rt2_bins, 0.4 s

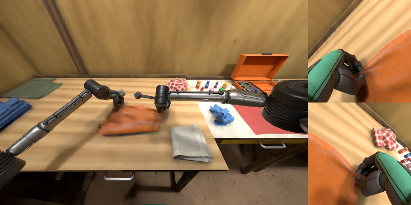R 572 -33 835, 0 0 -100, 98 -18 1, 5, tips 17 45 118, 20 63 123, 4 68 123, -12 71 122, -28 72 109. L 616 208 834, 0 0 -100, -98 17 0, 8, tips 17 -42 119, 21 -63 123, 4 -67 123, -13 -69 122, -27 -71 109. Base. Head 0 32. Camera 164 0 1261, 75 0 -66, 0 -100 0

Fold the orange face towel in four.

0 125 129 129 128 128 128 178 127 110 135 128 135 130 128 130 130 128 128 128 128 127 128 124 128 128 128 128 128 223 127 136 131 128 126 129 128 129 128 128 132 128 128 131 128 128 128 128 128 128
